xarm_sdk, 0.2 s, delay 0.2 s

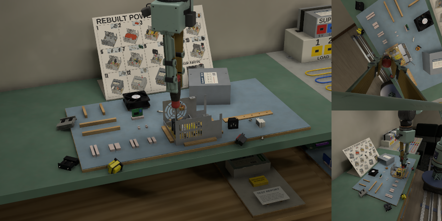R 771 648 209, -1 1 -100, 45 -89 -2, 30. Base. Camera -223 1558 816, 67 -59 -46, -67 -74 -3
arm.set_servo_cartesian([770.7, 648.2, 209.5, -179.1, 0.2, 26.7])
arm.set_gripper_position(147)
base.move(0.0, 0.0, 0.0)

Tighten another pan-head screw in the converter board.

arm.set_servo_cartesian([770.7, 646.3, 207.5, -179.0, -0.2, -11.2])
arm.set_gripper_position(102)
base.move(0.1, 0.1, 0.0)
